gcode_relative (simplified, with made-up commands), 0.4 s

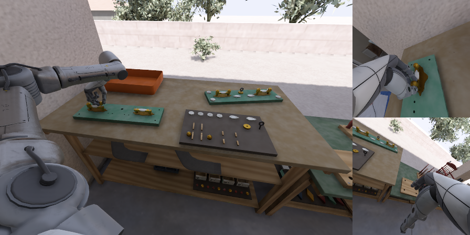R 501 -450 255, 0 0 -100, 100 0 0, 104, tips 9 -10 133, 25 112 135, 7 113 135, -11 113 131. L 483 715 75, 0 0 -100, 74 -68 0, 12, tips 16 -34 134, 26 -62 136, 7 -61 135, -11 -47 60. Base. Head 29 39. Camera 128 43 483, 68 38 -63, 49 -87 0

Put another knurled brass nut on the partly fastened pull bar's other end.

T2 G91 G1 X0.2 Y-1.7 Z0.2 A0.0 B0.1 C0.5 S0.0
